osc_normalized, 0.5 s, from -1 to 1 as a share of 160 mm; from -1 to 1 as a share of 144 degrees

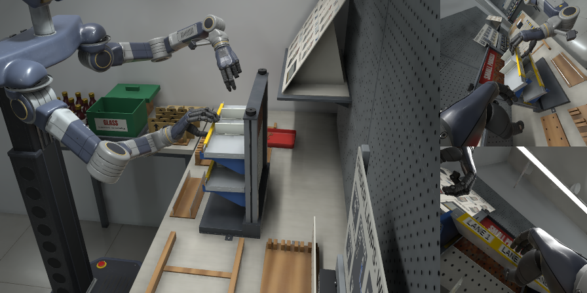R 567 -7 273, 98 2 -19, 19 9 98, 42, tips 15 18 124, 21 75 125, 3 75 125, -12 76 121, -28 78 109. L 580 255 311, 30 0 -95, -26 96 -9, 42, tips 15 -18 124, 24 -75 125, 6 -75 125, -10 -40 66, -21 -39 59. Base. Camera 835 -1239 912, -17 85 -50, 98 18 -4

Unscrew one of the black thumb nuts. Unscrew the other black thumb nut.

[-0.272, -0.234, 0.049, -0.002, 0.099, 0.012, 0.12, 0.000, 0.000, 0.000, 0.000, 0.000, 0.000, 0.000, 0.000, 0.000, 0.000, 0.000, 0.000, 0.000, 0.000, 0.000, 0.000, 0.000, 0.000, 0.000, 0.000, 0.000, 0.13, 0.000, 0.000, 0.000, 0.000, 0.000, 0.000, 0.000, 0.000, 0.000, 0.000, 0.000, 0.000, 0.000, 0.000, 0.000, 0.000, 0.000, 0.000]
